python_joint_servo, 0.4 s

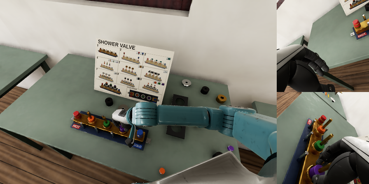R joints 37 31 -69 118 19 -70 42, 375 -40 78, 0 0 -100, 83 56 1, 20, tips 14 29 124, 24 63 125, 6 64 125. L joints -24 52 28 132 55 -72 10, 345 393 179, 0 0 -100, -99 15 0, 29, tips 15 -25 124, 24 -69 125, 7 -69 126. Torso joints 409. Base. Head -19 50. Camera 110 -25 621, 61 -20 -77, -32 -95 0
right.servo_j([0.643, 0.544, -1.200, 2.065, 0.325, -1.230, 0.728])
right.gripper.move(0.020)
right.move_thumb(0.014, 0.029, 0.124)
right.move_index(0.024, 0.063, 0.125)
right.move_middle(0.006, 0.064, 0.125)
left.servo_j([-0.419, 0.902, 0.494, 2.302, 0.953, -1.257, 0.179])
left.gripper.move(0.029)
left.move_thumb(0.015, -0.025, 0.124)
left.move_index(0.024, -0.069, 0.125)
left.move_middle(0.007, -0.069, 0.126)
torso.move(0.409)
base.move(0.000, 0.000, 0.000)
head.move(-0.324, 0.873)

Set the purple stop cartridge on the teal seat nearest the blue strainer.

right.servo_j([0.632, 0.539, -1.209, 2.038, 0.312, -1.210, 0.723])
right.gripper.move(0.004)
right.move_thumb(0.017, 0.065, 0.108)
right.move_index(0.021, 0.046, 0.118)
right.move_middle(0.005, 0.045, 0.116)
left.servo_j([-0.415, 0.904, 0.491, 2.299, 0.953, -1.257, 0.180])
